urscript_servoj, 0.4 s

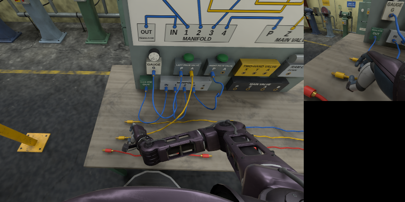R joints 44 21 -106 115 -13 -71 131, 334 112 842, 5 58 -82, 100 -6 2, 17, tips 14 18 90, 14 60 91, 5 37 63, -8 34 56, -17 32 50. Torso joints 736. Base. Head 2 56. Camera 122 0 1445, 56 2 -83, 3 -100 0
servoj([0.7746, 0.3649, -1.8504, 2.0146, -0.2262, -1.2407, 2.2821])
rq_move(200)
set_thumb([0.014, 0.018, 0.090])
set_index([0.014, 0.060, 0.091])
set_middle([0.005, 0.037, 0.063])
set_ring([-0.008, 0.034, 0.056])
set_little([-0.017, 0.032, 0.050])
set_torso([0.736])
set_base([0.000, 0.000, 0.0000])
set_head([0.0273, 0.9780])

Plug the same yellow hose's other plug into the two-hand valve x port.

servoj([0.7594, 0.3033, -1.8568, 1.8947, -0.2307, -1.1429, 2.2701])
rq_move(199)
set_thumb([0.013, 0.018, 0.091])
set_ring([-0.008, 0.034, 0.057])
set_little([-0.018, 0.033, 0.049])
set_base([0.000, 0.000, 0.0001])
